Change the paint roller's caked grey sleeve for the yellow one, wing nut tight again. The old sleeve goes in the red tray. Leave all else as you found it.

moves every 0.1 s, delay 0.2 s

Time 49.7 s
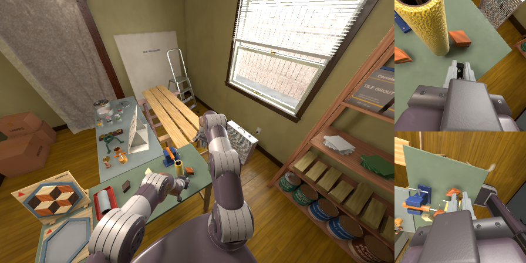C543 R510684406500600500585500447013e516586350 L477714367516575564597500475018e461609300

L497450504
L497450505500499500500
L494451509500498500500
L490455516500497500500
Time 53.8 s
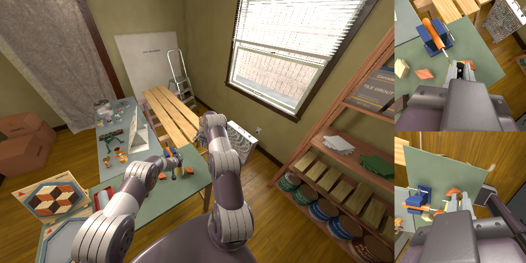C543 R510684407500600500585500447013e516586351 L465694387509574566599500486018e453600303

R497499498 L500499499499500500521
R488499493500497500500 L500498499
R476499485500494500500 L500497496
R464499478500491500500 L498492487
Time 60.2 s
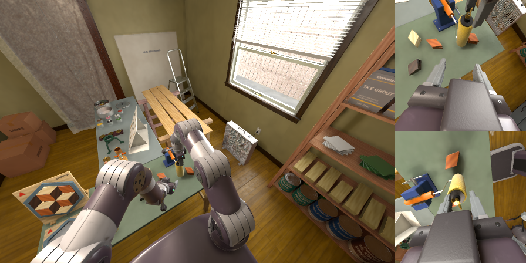C543 R471695381499600500542500409044e492585340 L459689344509575565599500486066e452579289

R506499484501497500500 L499499498
R500499483500496499500
R490499484500496499500
R482499486500496500500
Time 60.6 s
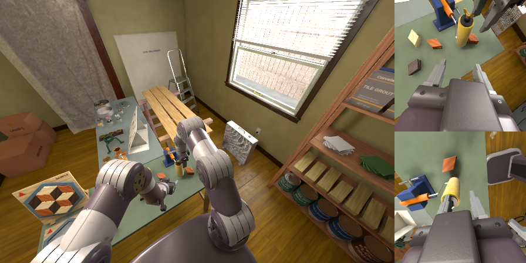C543 R474695376499600500547501412044e493582338 L459689344509575565599500486066e452579289

R479499487500496500500
R481499493500496500500
R484499502500496500500
R488499510500496500500
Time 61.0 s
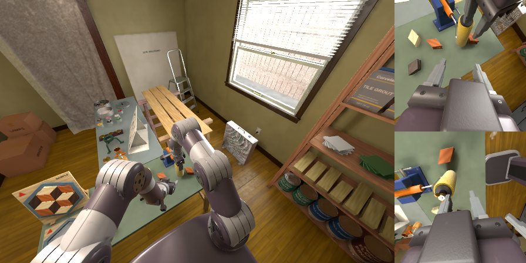C543 R467695371500600500552500414044e489582336 L459689344509575565599500486066e452579289

R493499514500496500500
R500499516500496501500
R510499515500496501500
R513499511
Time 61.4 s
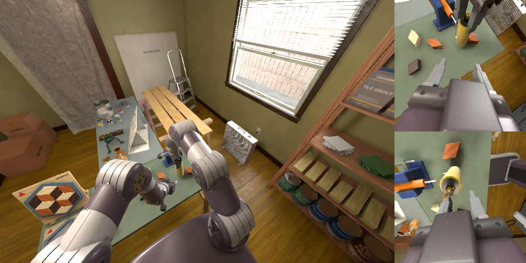C543 R464695377500600500557500418044e488585338 L459689344509575565599500486066e452579289

R508499505501499500500
R503499500
hold
hold
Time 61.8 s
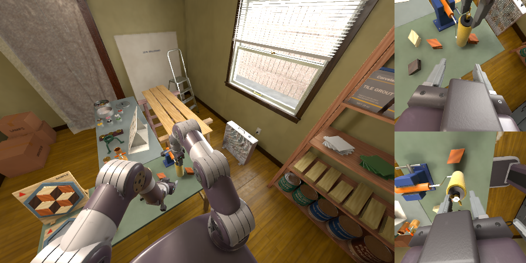C543 R467695380499600500559500419044e490586339 L459689344509575565599500486066e452579289

hold
R509499504500498500500
R517499508500497500500
R518499503500497500500
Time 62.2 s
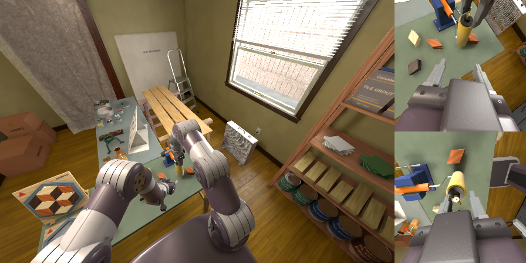C543 R470695382499600500560500420044e491586340 L459689344509575565599500486066e452579289

R516499494500496500500
R512499488500496499500
R507499484500496499500
R498499482500496500500
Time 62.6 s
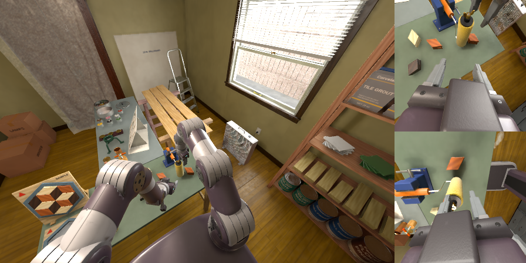C543 R475695380499600500564500423044e494584340 L459689344509575565599500486066e452579289

R489498482500496500500
R483499483500496500500
R482499485500496500500
R483499494500496500500
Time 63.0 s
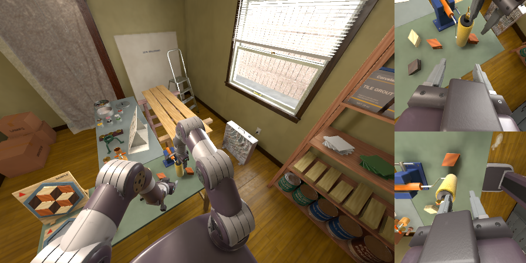C543 R472695373500600500568500427044e491581337 L459689344509575565599500486066e452579289

R485499503500496500500
R488499510500496500500
R492499514500496500500
R501499516500497501500
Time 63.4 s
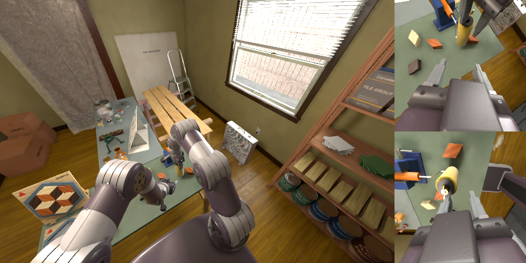C543 R466695374500600500573500431044e488583337 L459689344509575565599500486066e452579290

R510499517500497501500
R516499518501496500500
R517499516501496500500
R517499507500496500500
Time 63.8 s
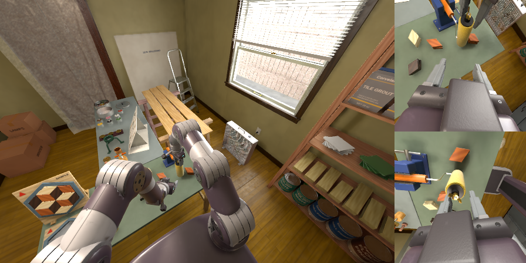C543 R469695382500600500576500435044e491586341 L459689344509575565599500486066e452579289

R516499498500496500500
R514499490501496499500
R511499486501496499500
R502499482500496500500
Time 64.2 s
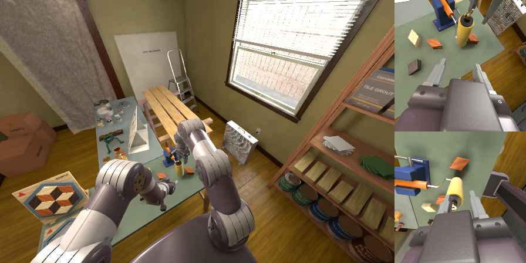C543 R476695382500600500580500440044e495585341 L459689344509575565599500486066e452579289

R493499480500497500500
R488499480500497500500
R485498481500496500500
R484498489500496500500
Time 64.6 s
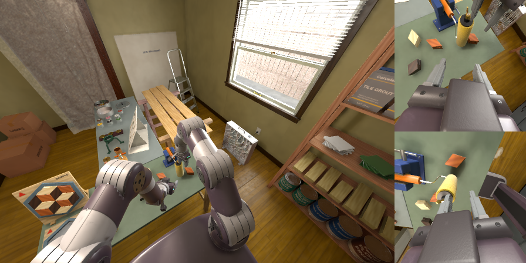C543 R474696375500600501583501444044e493582338 L459689344509575565599500486066e452579289

R484499499499496500500
R486499507499496500500
R489499512500496500500
R497499516501496500500
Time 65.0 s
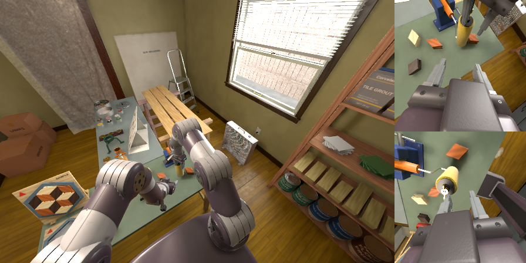C543 R467695375500600500586500450044e489583337 L459689344509575565599500486066e452579289

R504499518501495500500
R501499514500490501500
R494499509500482501488
R494499503501469500500
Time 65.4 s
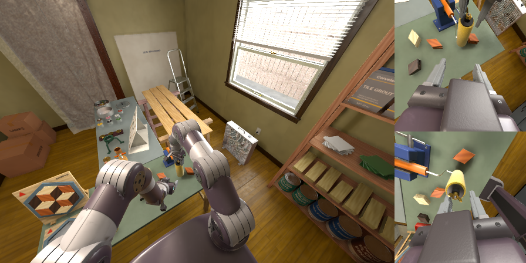C543 R467695381500600500591500458044e490587340 L459689344509575565599500486066e452579289

R498499500501462499500
R500499498501474500500
R500499498500490500500
hold
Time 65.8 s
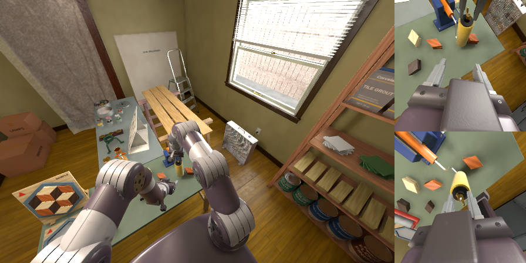C543 R466695382500600500600500500032e490587340 L459689344509575565599500486066e452579289

R500499499500500500468
hold
hold
hold
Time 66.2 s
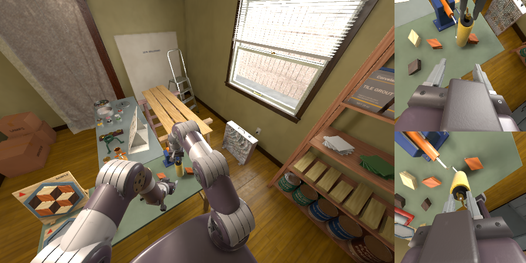C543 R466695382500600500600500502013e489588340 L459689344509575565599500486066e452579289

R500499498500504500500
R500499498500522500500
R500499498500542500500
R500499498500552500500
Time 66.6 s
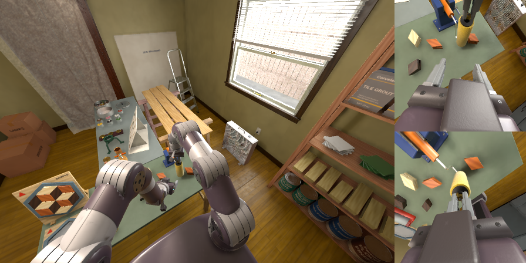C543 R466695382500600500599500488013e489588340 L459689344509575565599500486066e452579289

R500499498500552500500
R500499498500541500500
R500499498500527500500
R500499499500514501500
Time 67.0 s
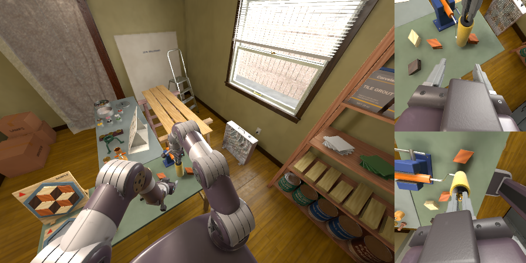C543 R466695382500600500566500425013e489588340 L459689344509575565599500486066e452579289

hold
hold
R500499499500506500534
hold
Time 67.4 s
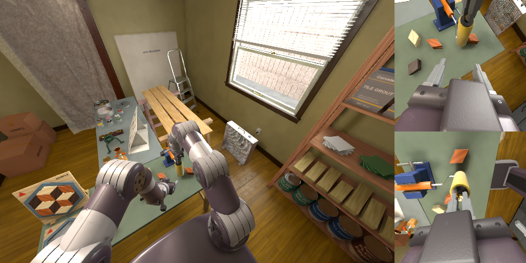C543 R466695382500600500563500422013e489588340 L459689344509575565599500486066e452579289

R500499499500505501500
hold
R500497498
R500488498
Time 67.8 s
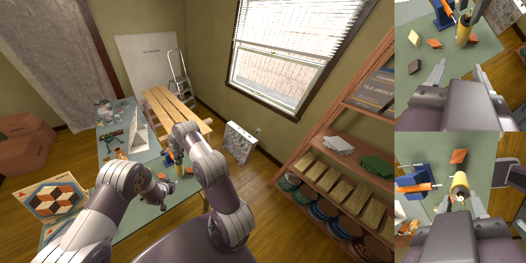C543 R466696382500600500559500419047e489588340 L459689344509575565599500486066e452579289

R500479498501500500509
R502472494504500502500
R506469488508500504515
R508471484510500506500
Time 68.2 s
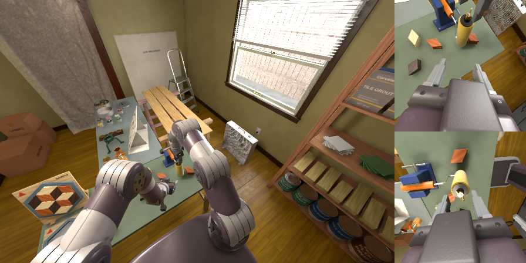C543 R466688381498600503559503419056e491581337 L459689344509575565599500486066e452579289

R508477483511500506507
R507483486510500505500
R506487489507500504500
R503492493504500502500
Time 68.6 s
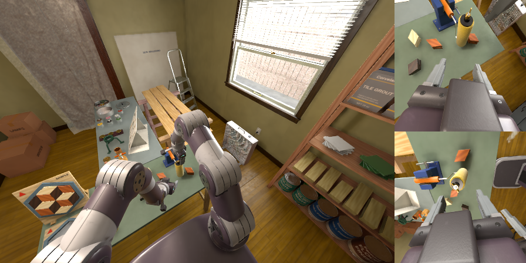C543 R469678376490598518558521421075e496567328 L459689344509575565599500486066e452579290

hold
hold
hold
hold
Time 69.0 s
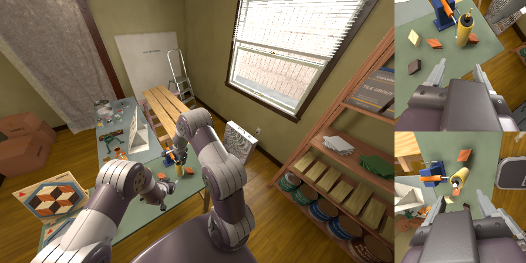C543 R470677374488597522557525422075e497564325 L459689344509575565599500486066e452579289

hold
hold
R500499499
hold
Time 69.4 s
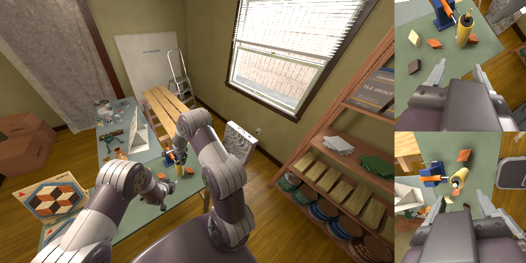C543 R470676374488597522557525422075e497564326 L459689344509575565599500486066e452579289

hold
hold
hold
hold
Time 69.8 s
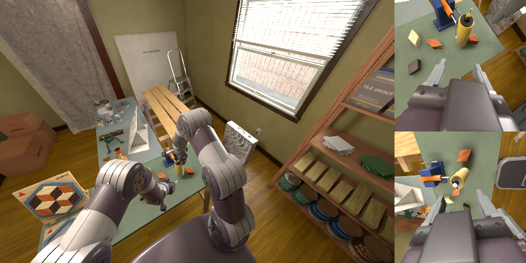C543 R470677374488597522557525422075e497564326 L459689344509575565599500486066e452579289

done
